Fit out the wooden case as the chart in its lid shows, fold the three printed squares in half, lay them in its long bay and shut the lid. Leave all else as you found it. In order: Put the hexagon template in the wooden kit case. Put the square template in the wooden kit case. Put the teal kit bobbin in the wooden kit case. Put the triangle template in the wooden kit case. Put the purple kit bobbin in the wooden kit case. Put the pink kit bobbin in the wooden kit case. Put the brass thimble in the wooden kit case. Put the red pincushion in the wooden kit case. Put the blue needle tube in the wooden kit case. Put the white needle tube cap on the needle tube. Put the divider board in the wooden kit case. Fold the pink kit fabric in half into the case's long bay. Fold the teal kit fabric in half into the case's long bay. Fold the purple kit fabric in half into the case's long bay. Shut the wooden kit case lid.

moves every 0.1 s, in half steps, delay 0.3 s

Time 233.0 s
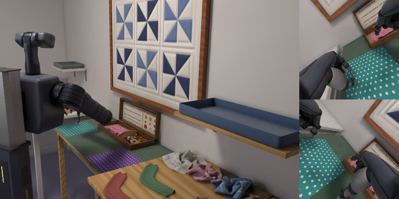C514 R387649727506598521544479587072t515488623i515606624m506544574r490540566l479539560e435624645 L354649753519598510429521433010t515471624i515435625m506456574r490460566l479461559e256594696

R497506504500504502500t501511502i500488502 L500506508498502502500t500508500i500493500
R495514507497510504500t501517502i500483502 L501514518495506503500t500516500i500484500
R492524511495516507500t500515501i500485501e479494512 L501524529495510505500t500516500i500484500
R489528512494518509500t500510500i500489500e478484518 L501528537495512507500
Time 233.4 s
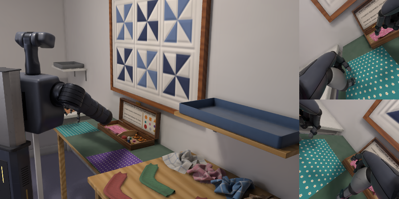C514 R388649727506598521544479587072t515488623i515606624m506544574r490540566l479539560e435624645 L354649753519598510429521433010t515471624i515435625m506456574r490460566l479461559e257594696

R489528514494520509500t500509500i500496500e478482520 L503528539493512507500
R489528514494520509500t500505500i500496500e476482520 L501530537493512507500
R489530514495520507500t500503500i500497500e474482519 L499530536493512507500
R489528514495520507500t500500499i500498500e472480519 L501528539493514507500
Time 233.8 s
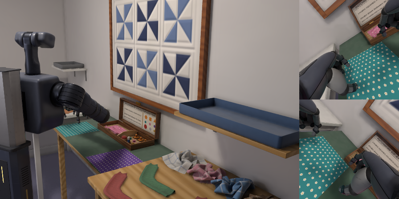C514 R385655729503599516556485582044t515506625i515586626m506544574r490540566l479539560e431623647 L354655760515599504423514438035t515487624i515419625m506456574r490460566l479461559e261595699

R489528514494518509500t500506499i500493499m500500498r500500499l500500499e472480517 L503530539493514507500
R489528514494518509500t499500500i500499500m501500500r499500500l501500500e473480515 L503530537493512507500
R492528511494520509500t499500500m500500501r500500501e471482515 L501532535495512507500
R492528509495518507500t500498500r500500501e471484513 L501534529495512507500
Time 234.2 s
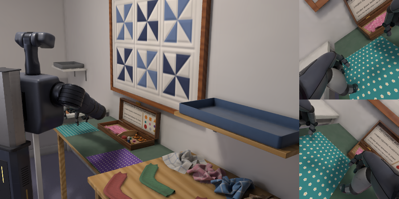C514 R383662732499599512568492573038t515511624i515582626m506544574r490540566l479539560e425619651 L354661768510599497417507445036t515488624i515418625m506456574r490460566l479461559e270598704

R494534509497512506500e478488510 L501536518
R495538505e485494505 L500536510500502502500
R498532502e489500502 L499528504
R500522500 L500518500
